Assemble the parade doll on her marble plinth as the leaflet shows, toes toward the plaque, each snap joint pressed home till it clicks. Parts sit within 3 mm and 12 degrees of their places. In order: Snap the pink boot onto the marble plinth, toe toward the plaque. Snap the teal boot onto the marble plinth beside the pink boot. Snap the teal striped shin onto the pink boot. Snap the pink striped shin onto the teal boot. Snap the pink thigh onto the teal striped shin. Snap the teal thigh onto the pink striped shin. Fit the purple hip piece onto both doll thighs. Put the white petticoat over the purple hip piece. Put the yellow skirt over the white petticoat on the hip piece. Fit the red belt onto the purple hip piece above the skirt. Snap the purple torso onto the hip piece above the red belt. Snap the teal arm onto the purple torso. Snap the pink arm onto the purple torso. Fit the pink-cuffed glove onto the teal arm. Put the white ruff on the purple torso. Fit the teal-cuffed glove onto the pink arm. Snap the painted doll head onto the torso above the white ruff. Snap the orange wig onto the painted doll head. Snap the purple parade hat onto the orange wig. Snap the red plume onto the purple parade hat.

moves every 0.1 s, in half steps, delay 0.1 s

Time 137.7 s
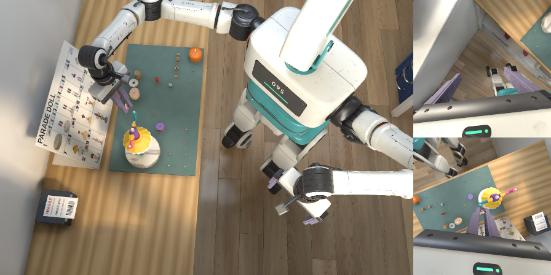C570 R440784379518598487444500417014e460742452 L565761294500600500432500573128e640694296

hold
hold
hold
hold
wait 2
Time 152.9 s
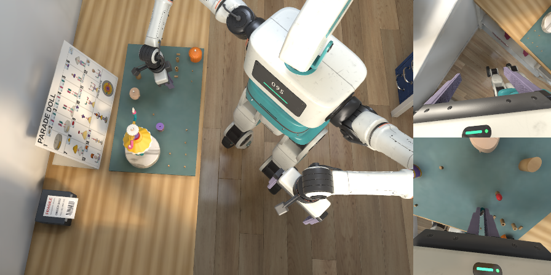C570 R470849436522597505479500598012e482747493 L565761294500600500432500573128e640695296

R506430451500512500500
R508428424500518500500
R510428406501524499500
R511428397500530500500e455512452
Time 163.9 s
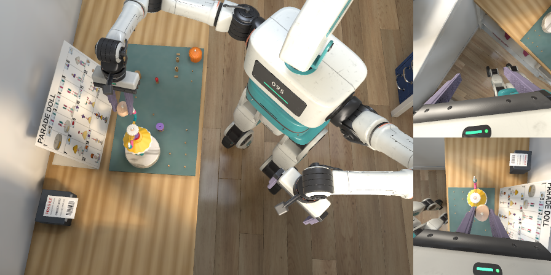C570 R438777368498597478401500512041e460736450 L565761294500600500432500573128e640694296

R503504486
hold
R499500499500500500500
hold
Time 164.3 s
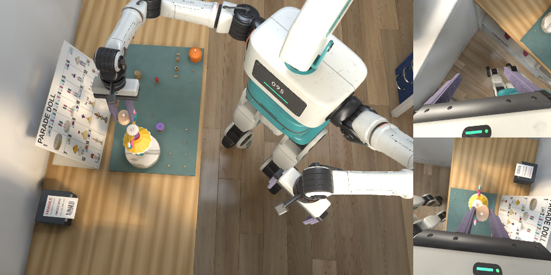C570 R439777365498597477400500506041e460736449 L565761294500600500432500573128e640694296

hold
hold
hold
R509504492
R516508482
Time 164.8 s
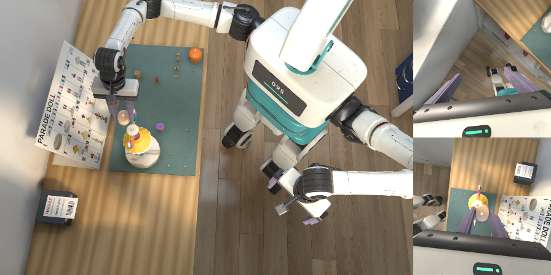C570 R439778364498597477400500506041e460736448 L565761294500600500432500573128e640694296

R519514479
R516520482
R510522490
R503520497
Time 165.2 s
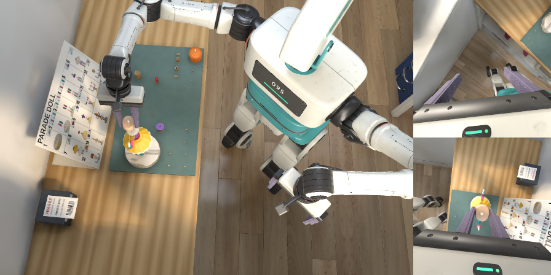C570 R443782361498597478400500506041e459738446 L565761294500600500432500573128e640694296

R500518500
R499520499
R499518499
hold
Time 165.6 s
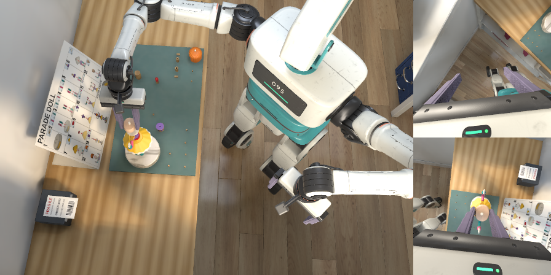C570 R443783361498597477400499506041e459738447 L565761294500600500432500573128e640694296

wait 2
R499504501
R499496501
R500494500
R500494500
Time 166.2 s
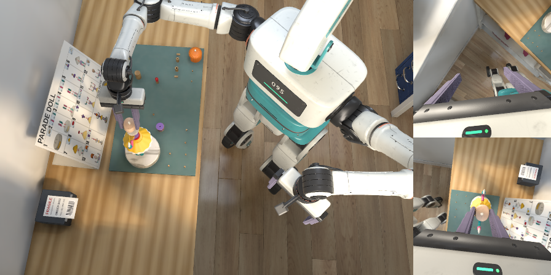C570 R443783361499597478400500506041e459738446 L565761294500600500432500573128e640694296

hold
hold
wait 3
R500502500
R500506500500500500513
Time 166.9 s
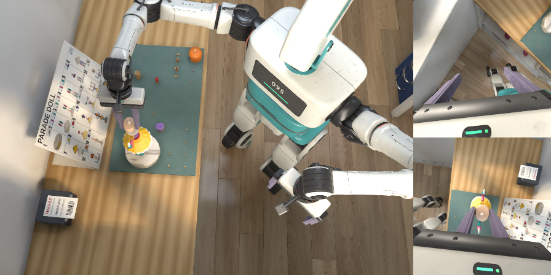C570 R443783361498597477400500506041e459738447 L565761294500600500432500573128e640694296

hold
hold
hold
R500500500500500500522
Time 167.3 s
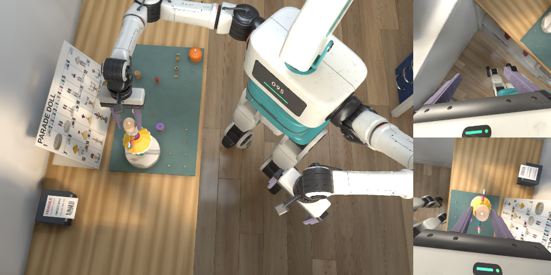C570 R443783361498597477400500506054e459738447 L565761294500600500432500573128e640694296

R500488500
R503472503
R508458514503506500500
R514456533504512499500
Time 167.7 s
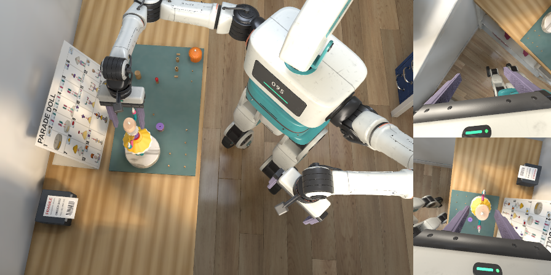C570 R443779362498597478400500507076e459736447 L565761294500600500432500573128e640694296

R526484566507518499500
R539518595511526498500
R544540609514536495500e521512584
R547550612516544493500e527514584
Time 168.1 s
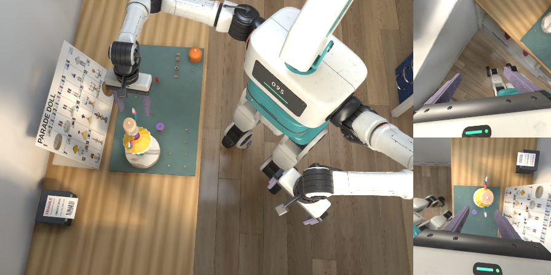C570 R450778378496599484403500524076e462737461 L565761294500600500432500573128e640694296

R551554614519550491500
R553554615522558488500
R553554615522566482500
R554554614522572477500
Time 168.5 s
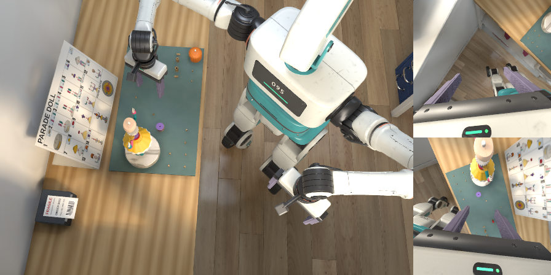C570 R461789403499600499421500561076e470742478 L565761294500600500432500573128e640694296

R555554612521578472500
R557552608517580471500
R559550604512580469500
R557550602510578469500e603514584
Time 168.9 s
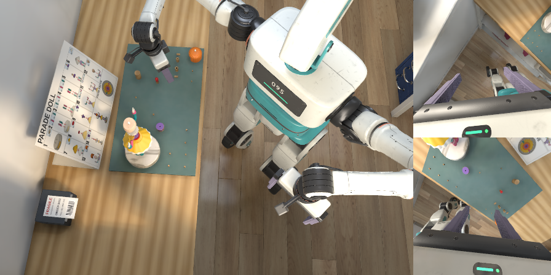C570 R473801427522597506470501595076e485746496 L565761294500600500432500573128e640694296

R556550601504572472500e619514578 Le500504503
R553548598500566473500e631506567
R550548598495560477500e628502550
R547552598495552480500e625500537
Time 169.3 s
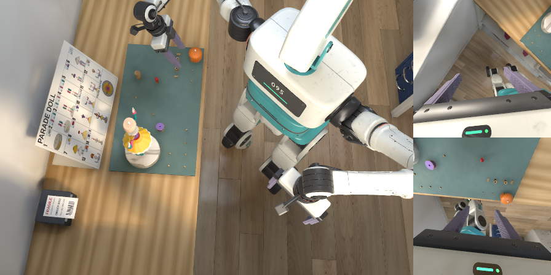C570 R485812450543590489525501597076e513747512 L565761294500600500432500573128e640694296

R548558595496544484500e608496522
R544566588495536488500e585500511 Le499502499
R530574568495528491500e552512503
R518578543497520494500e523516501
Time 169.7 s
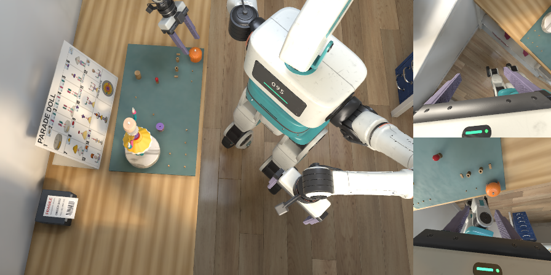C570 R495826470546583469555501584076e532749515 L565761294500600500432500573128e640694295

R508562520500512497500e499516499
R503538506
R499518501
hold
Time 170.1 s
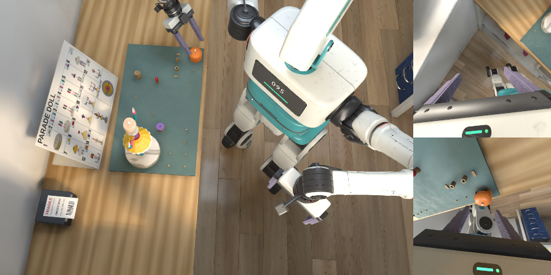C570 R497838474546582465561500579076e532751515 L565761294500600500432500573128e640694295

hold
hold
hold
R502510496499498499500
R503522494
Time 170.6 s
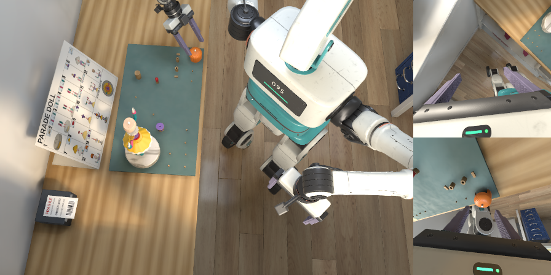C570 R497838474545582465561500579076e531751515 L565761294500600500432500573128e640694295

R500538497500498500500
R500548500e483522497
R500542500
R500528500500500500460
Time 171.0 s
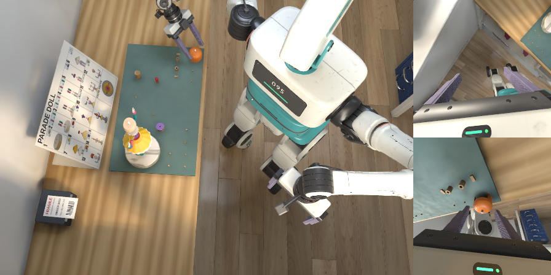C570 R497847473547582466560500580076e528755514 L565761294500600500432500573128e640694295

R500512500500500500460
R500504500501500501460
hold
R500500500500500500460
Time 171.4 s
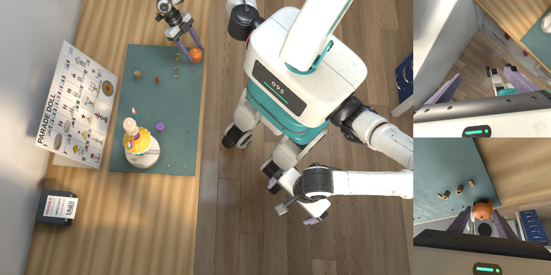C570 R497850473546582466560500580058e527755514 L565761294500600500432500573128e640694295

R500500500500500500490
R500498500500500500490
R500486500500500500490
R497472497
R492460483
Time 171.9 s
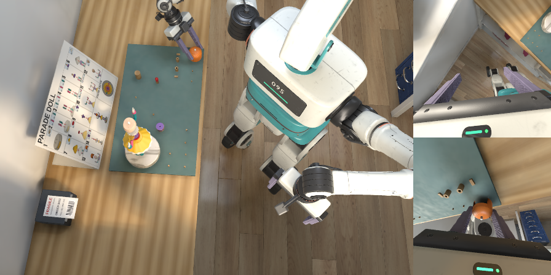C570 R497847473546582466560500580057e528754514 L565761294500600500432500573128e640694295

R484450465e492492500
R472440441e479498498
R463432419e459498494
R458430411e445498491
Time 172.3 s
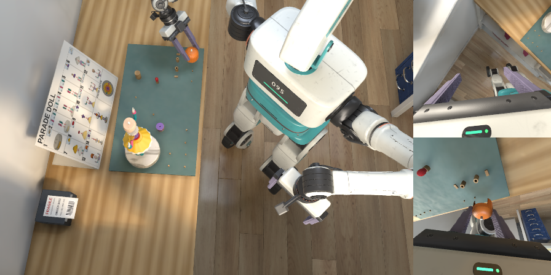C570 R491834461546582466559500580057e523752514 L565761294500600500432500573128e640694295

R457430409e440498488
R458430408497498500500e431500482
R458432408e426502476
R457432409
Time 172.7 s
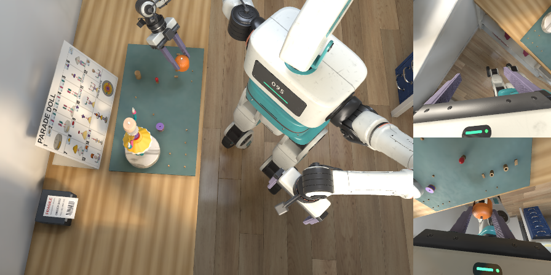C570 R481818440546582467558500581057e508752509 L565761294500600500432500573128e640694295

R457430409499498499500
R457432409
R457432409
R457430409499500501500
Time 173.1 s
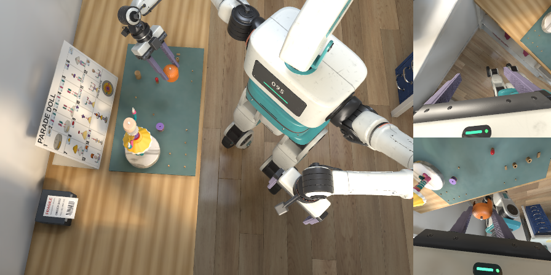C570 R472803420548582467557499582057e489748499 L565761294500600500432500573128e640694295

R457430409499498501500
R458432408
R458432408500498500500
R457432409e442464414
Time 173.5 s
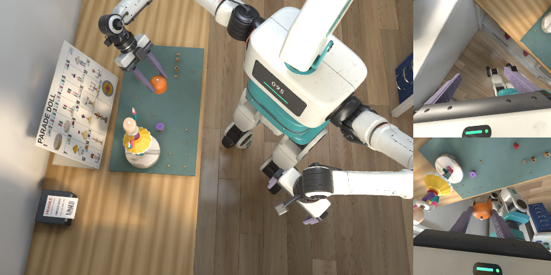C570 R462787399548582468556499583057e472743482 L565761294500600500432500573128e640694295

R457430409e451460412
R457430409499500501500e457460404
R458434411e464458397
R457436409
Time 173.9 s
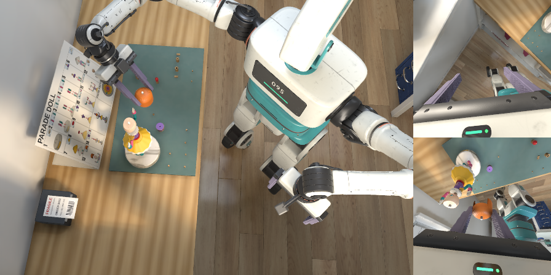C570 R453771379548582469555499583057e463733460 L565761294500600500432500573128e640694295

R458442411499500501500
R464464424
R472490441
R483512467
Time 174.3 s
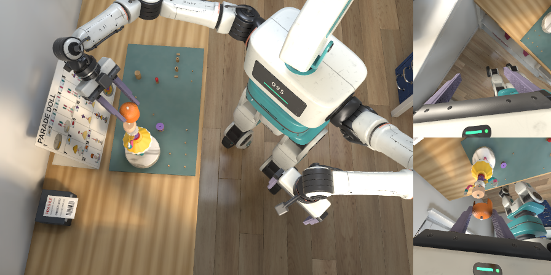C570 R445763362548582469555500584057e460728438 L565761294500600500432500573128e640694296

R493522490
R497516500
R499506501
R500502500
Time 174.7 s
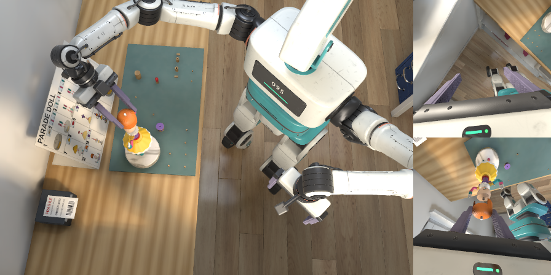C570 R444766361548582468555500583057e460729437 L565761294500600500432500573128e640695296

hold
hold
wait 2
R499510501500498500500
R497522503
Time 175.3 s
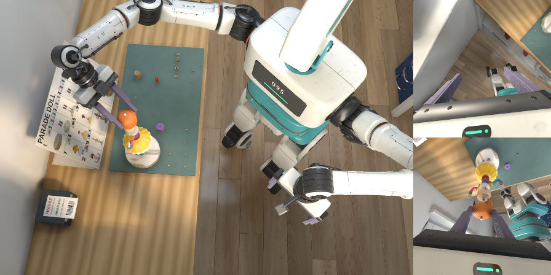C570 R444766361548582468555500583057e460729437 L565761294500600500432500573128e640695295

R497540503
R499550501
R500544500
R500532500
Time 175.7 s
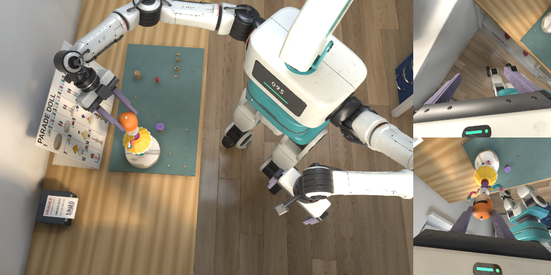C570 R444775361548582469554500584057e459733439 L565761294500600500432500573128e640695295

R500522500
R500518500
R500516500
R501512499
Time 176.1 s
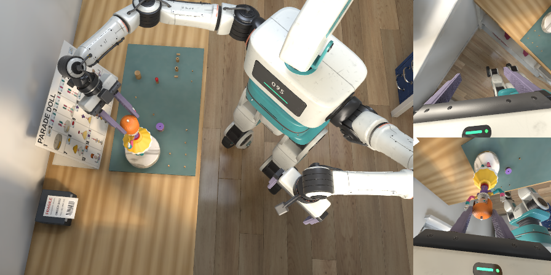C570 R444780361548582468554500584057e459735440 L565761294500600500432500573128e640695295

R503512500
R500510500
hold
hold
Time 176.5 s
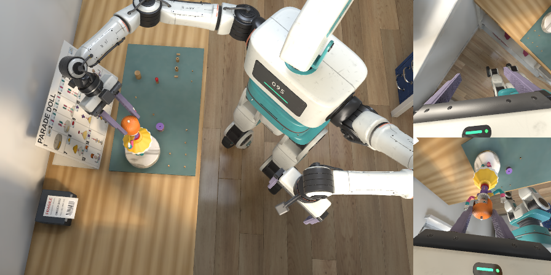C570 R444780361548581468555501584057e459735440 L565761294500600500432500573128e640695295

R499502501
R497496503
R499494501
R500494500
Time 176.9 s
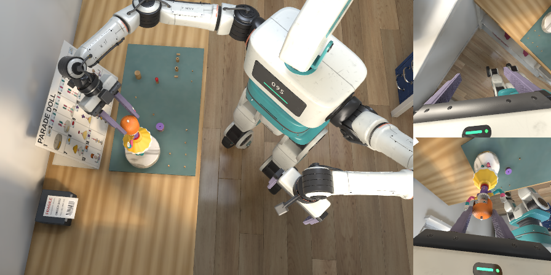C570 R444780361548582469555500584057e459735440 L565761294500600500432500573128e640695295

hold
hold
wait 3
R500502500
R500506500500500500514
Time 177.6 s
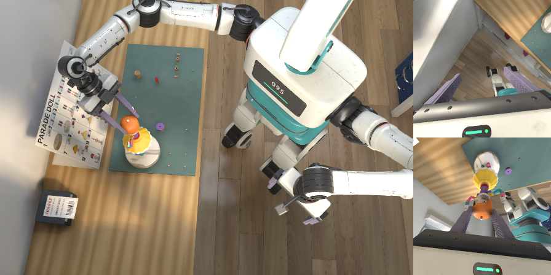C570 R444780361548582469555500584057e459735440 L565761294500600500432500573128e640695295

hold
hold
hold
hold
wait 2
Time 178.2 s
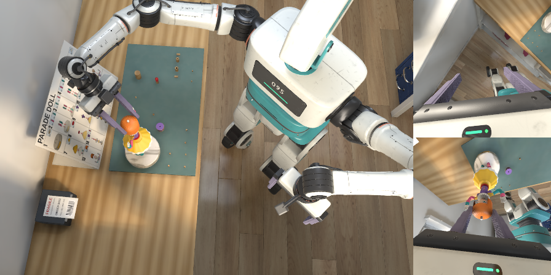C570 R444780361548582468555500584071e459735440 L565761294500600500432500573128e640695295

hold
R500498500
R500488500
R501474499
R512458495500502500500
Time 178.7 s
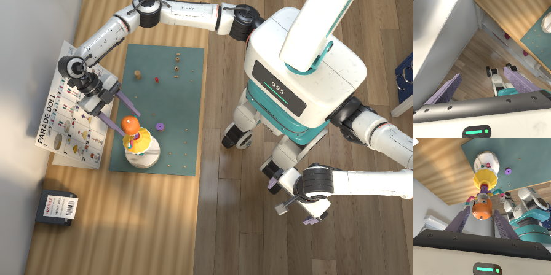C570 R444779361548582469555500584071e459734439 L565761294500600500432500573128e640695295

R527452491501504501500
R559472484501508501500
R587498476501512501478e505492547
R601520471503516503500
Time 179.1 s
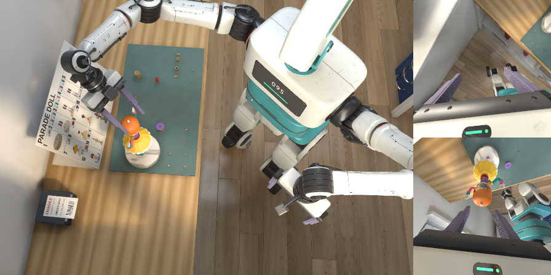C570 R453772358546583467559500581071e460731445 L565761294500600500432500573128e640694295

R604534474503520503500
R591544495503522503500
R566550521504524502500
R522552553506528503500
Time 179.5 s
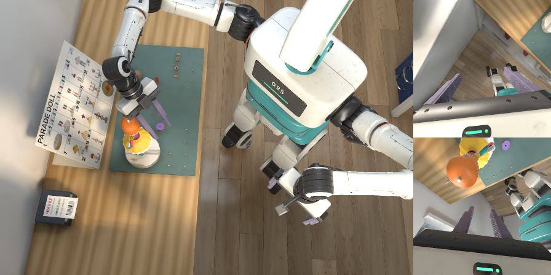C570 R474779356537585463570500571049e462732456 L565761294500600500432500573128e640694295

R483552579507530504500
R457554589507532504500
R449564586508534503500
R452580572508532503500
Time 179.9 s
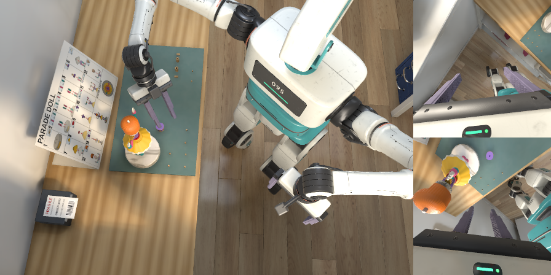C570 R470792372524588459586500552049e469739476 L565761294500600500432500573128e640694295

R461598558508530503500
R473608542508528503500
R481614529508524503500
R485618519507518502500
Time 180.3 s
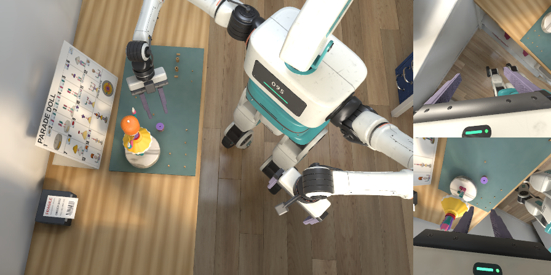C570 R462814384513591460595500531049e473745483 L565761294500600500432500573128e640694295

R490616512504516502500
R496604507501510501500e485508481
R497586503501506501500
R499558499
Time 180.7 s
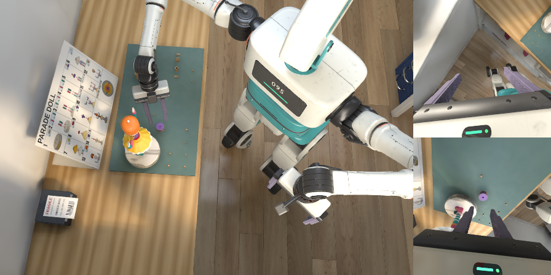C570 R460838386509592462598499522049e470747479 L565761294500600500432500573128e640694295

R501536501
R500514500
R500504500
hold
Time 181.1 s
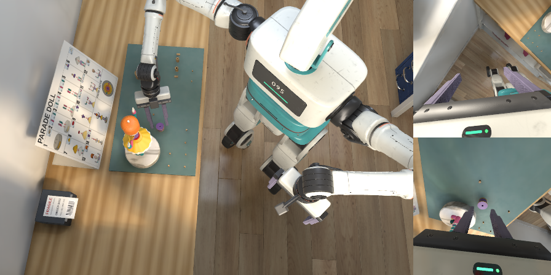C570 R460845386508592462598500521049e469749477 L565761294500600500432500573128e640694295

hold
hold
R500516500
R499532499500502500500
R499538499
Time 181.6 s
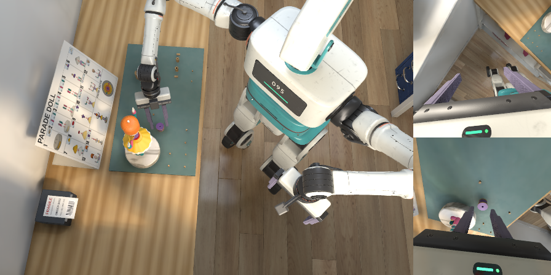C570 R460849386508592462598500520049e468749476 L565761294500600500432500573128e640694295

R500534500500500500460
R501520501500500500460
R499504501499500501460
hold
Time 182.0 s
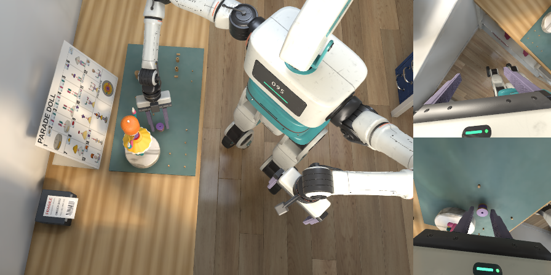C570 R460853386508592461598500520049e468751474 L565761294500600500432500573128e640694295

R500500500500500500500
R500500500500500500467
R500498500
R500488500
